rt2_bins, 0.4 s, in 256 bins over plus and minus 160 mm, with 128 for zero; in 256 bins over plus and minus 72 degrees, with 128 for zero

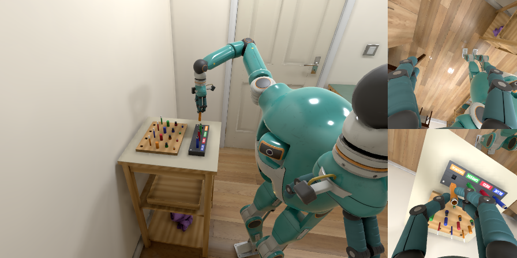R 282 -445 999, 1 0 -100, -11 99 0, 5, tips 0 -11 145, 12 12 147, -12 9 147. L 317 371 1203, 0 0 -100, 0 -100 0, 126, tips 0 75 145, 12 -74 147, -12 -74 147. Base. Camera 562 499 1525, -21 -81 -55, -97 26 -1

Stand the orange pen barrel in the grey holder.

0 121 129 103 128 128 128 255 128 128 128 128 128 128 128 128 128 128 128 128 128 128 128 0 128 128 128 128 128 128 128 128 128 128 128 128
